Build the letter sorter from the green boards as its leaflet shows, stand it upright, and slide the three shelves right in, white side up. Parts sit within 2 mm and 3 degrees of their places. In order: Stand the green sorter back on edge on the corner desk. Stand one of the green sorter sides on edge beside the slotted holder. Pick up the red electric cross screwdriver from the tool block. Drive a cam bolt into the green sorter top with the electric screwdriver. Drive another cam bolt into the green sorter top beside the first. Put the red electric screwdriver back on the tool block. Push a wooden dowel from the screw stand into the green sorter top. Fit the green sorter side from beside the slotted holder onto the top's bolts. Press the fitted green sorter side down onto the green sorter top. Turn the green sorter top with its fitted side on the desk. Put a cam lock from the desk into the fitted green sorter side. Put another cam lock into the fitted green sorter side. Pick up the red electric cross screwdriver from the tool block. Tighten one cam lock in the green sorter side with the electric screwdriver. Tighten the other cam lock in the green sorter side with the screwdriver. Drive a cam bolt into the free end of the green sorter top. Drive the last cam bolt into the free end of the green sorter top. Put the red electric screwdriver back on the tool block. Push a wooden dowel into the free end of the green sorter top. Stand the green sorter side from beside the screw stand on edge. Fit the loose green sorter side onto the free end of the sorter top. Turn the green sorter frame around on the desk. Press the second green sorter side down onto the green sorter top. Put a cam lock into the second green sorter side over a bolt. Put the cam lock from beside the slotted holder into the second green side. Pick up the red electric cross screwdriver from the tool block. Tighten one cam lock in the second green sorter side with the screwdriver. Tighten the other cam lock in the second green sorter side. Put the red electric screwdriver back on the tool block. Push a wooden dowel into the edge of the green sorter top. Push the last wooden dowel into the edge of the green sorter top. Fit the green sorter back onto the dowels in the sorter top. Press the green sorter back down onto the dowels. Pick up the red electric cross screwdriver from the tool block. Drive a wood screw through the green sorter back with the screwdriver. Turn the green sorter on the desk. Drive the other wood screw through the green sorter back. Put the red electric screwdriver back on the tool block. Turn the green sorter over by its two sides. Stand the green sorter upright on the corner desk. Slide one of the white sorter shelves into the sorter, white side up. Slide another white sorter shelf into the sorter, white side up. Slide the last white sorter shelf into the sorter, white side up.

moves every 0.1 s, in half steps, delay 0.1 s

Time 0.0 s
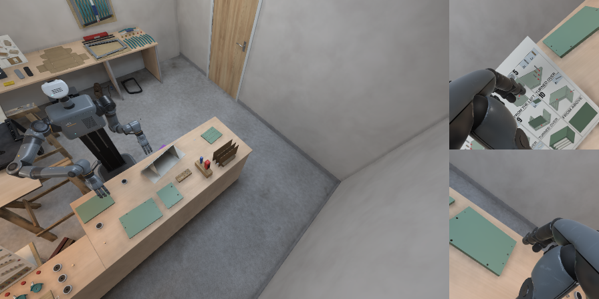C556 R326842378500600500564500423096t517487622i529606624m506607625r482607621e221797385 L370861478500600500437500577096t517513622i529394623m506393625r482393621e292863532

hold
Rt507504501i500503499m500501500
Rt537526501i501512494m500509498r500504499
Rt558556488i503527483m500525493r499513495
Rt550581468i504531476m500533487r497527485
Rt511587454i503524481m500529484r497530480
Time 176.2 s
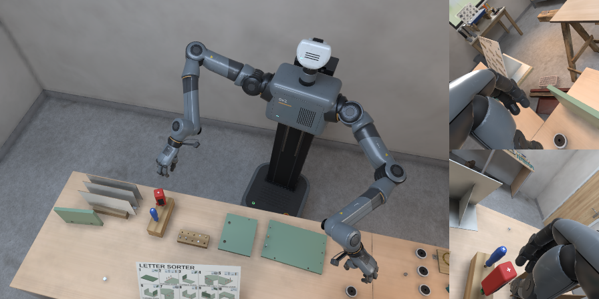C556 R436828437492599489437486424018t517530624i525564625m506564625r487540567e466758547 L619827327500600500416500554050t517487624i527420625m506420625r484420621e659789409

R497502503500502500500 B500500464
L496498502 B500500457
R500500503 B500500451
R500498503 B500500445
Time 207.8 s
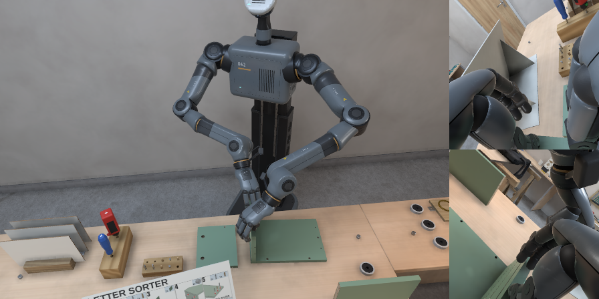C539 R517718442503599486523485404030t517523623i526570625m506570624r485570621e449672540 L511719410488599492583514554030t517477623i526430625m506430625r485429621e609653474

R499516498e499498498
Rt501500501e497498499
Le500500500
Rt501499501 L499514498t501501501
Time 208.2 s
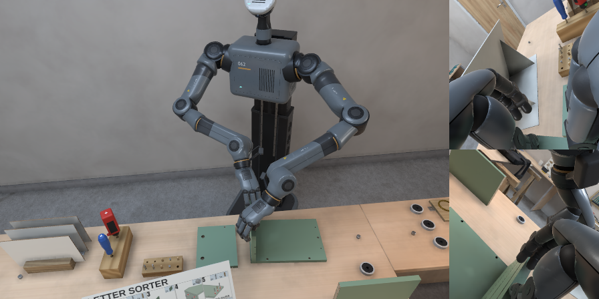C539 R517718442503599486523485404029t516524623i526570625m506570624r485570621e449672539 L511719410488599492583514554029t516476623i526430625m506430625r485429621e609653474

Lt502501501
L501516497
R498522497t502499500 L501522497
R498528497 L499526498
R498534497t502498501 L499532498
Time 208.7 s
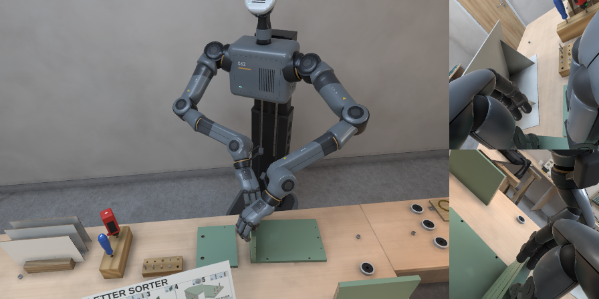C539 R517718442503599486523485404029t516524623i526570625m506570624r485570621e449672539 L511719410488599492583514554029t516476624i526430625m506430625r485429621e609653474

R498538497 L501538497
R497540495 L501544497
R497542492t503496501 L499548496t503502501
R497546492t504495502 L501552494t504502501
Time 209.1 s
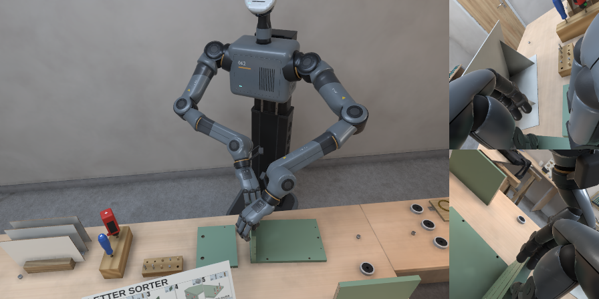C539 R517719443503599485523485404027t515527623i526570625m506570624r485570621e449672539 L511719411489599491583514554029t515475623i526430625m506430625r485429621e608653474

R496546491t505494502 L501554494
R496548491t505493502 Lt505503501
Rt505492502 L500556493
Rt506491502
Lt506504502
Rt507490503
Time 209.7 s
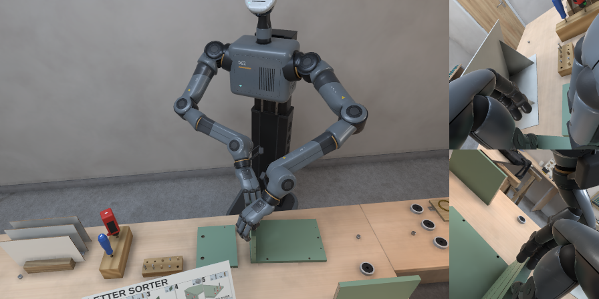C539 R517719443503599485524485404027t515527623i526570625m506570624r485570621e449672539 L511719410489599491583514554029t516475623i526430625m506430625r485429621e608653474

Rt507489503
Lt506505502
R498552489t507488503 L499558496
R498554489 L499560496t507505502
R497556492t508488502
R497558492t508487502 L499562496
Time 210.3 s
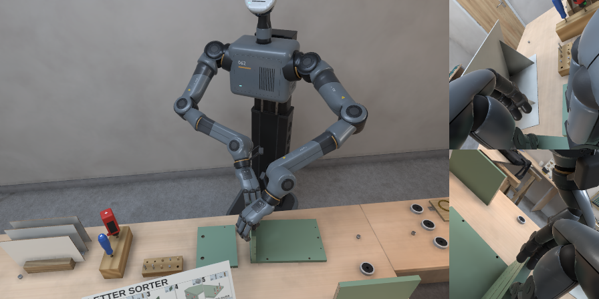C539 R517718443503599485524485404028t516526623i526570625m506570624r485570621e449672539 L511719410489599491583514554029t516475623i526430625m506430625r485429621e608653474

Lt507506502
R497558492t508486502 Lt508506502
hold
Rt508485502
Rt509481502i500504500m500503500r500504500 Lt508507502
R495548493t509478502i500505500m500505500r500505500 L501554494
R495538493t509477502 L502544496t508507503
R495528496t508476501 L502534496t508507503
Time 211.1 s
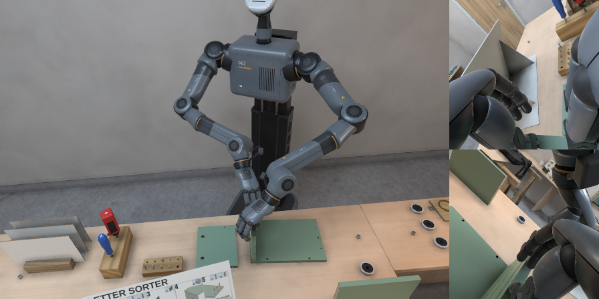C539 R517718442503599486524485404031t517525623i526573625m506573624r485573621e449672539 L511719410489599491583514553029t517475623i526430625m506430625r485429621e608653473

R496518501t507477501 L504526499t507507502
R498500504t504478500 L504516502t505507501
R496478501 L502502503t503508501
R478450489501500502500t501492499 L503482505
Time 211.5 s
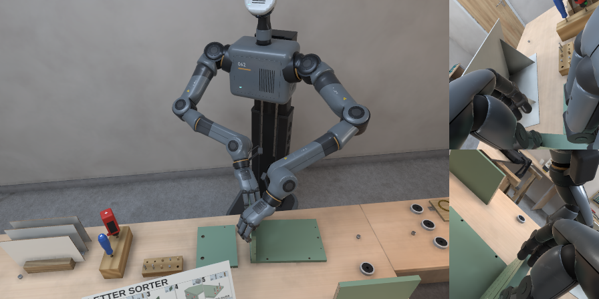C539 R516717442503599487523487404055t525504625i526575625m506575624r485575621e447671539 L512719410489599493583513554030t522476625i526430625m506430625r485429621e610652474

R459430479503496505500t494512500 L509460503498498501500t499506500
R435430469508494509500t492517500e472434480 L530452501498488501500t495497498
R418434462510494510500t493515499e473426478 L550458502498480501500t494494498
R410442460512492511500t497508499 L564468502501476502500
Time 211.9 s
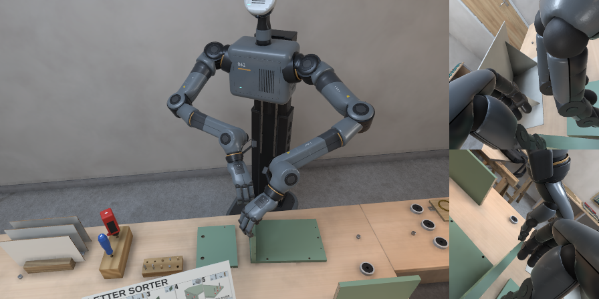C539 R505703437499600491526492404045t518513624i526575625m506575624r485575621e442658535 L516711410489599491580514559034t520481625i526430625m506430625r485429621e617648476

R404444462514490510500 L573470501501474502500
R399448470516488509500 L574470502500474500500
R396454482517486510500 L574472505502474499500
R388470499518482509500 L575470504502472499500
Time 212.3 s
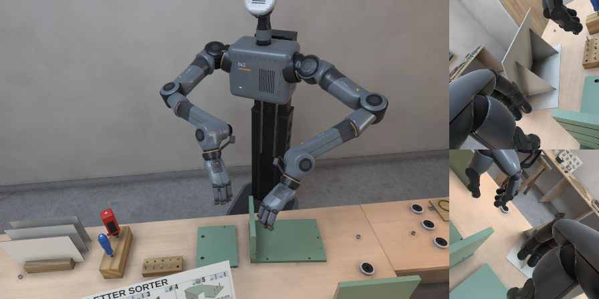C539 R483691429492600502534504406041t517518623i526575625m506575624r485575621e439645532 L532703411490599490567514573030t517477624i526430625m506430625r485429621e629642483

R388488516519476506500 L574470502500472500500e544452533
R386494532518470502500 L574470502500474500500e539448532
R390494541515466497500 L573470504501474502500
R396496554509462492500 L574470502501474502500
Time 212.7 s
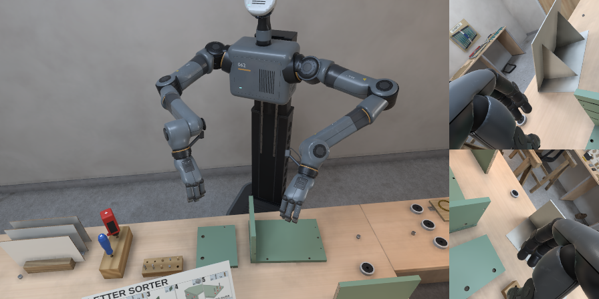C539 R459687434487598513552518416040t517518623i526575625m506575624r485575621e434640536 L549696411492599488550515586030t517477624i526430625m506430625r485429621e638632491

R408504568503458486500 L574472502502474499500
R432528581495460486500 L573470504502474499500
R460556590491466487500 L567472505500476500500
R482568587491472487500e460538583 L558476504500480500500
